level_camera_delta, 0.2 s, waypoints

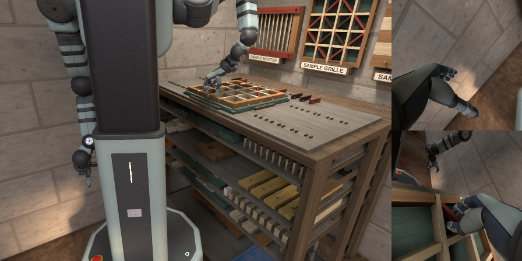R 80 279 1066, -2 100 0, -97 -2 23, 17, tips 12 24 104, 20 55 105, 6 53 104, -8 34 52. L -479 660 935, -4 100 6, 51 8 -86, 81, tips 13 10 103, 18 -89 104, 3 -89 105, -11 -90 102. Base. Camera 1150, 1 40 92, 100 -3 0

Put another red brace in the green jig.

R500469503500500501501t500500500i500500500m499504502r500500503 L500500500 B499500500
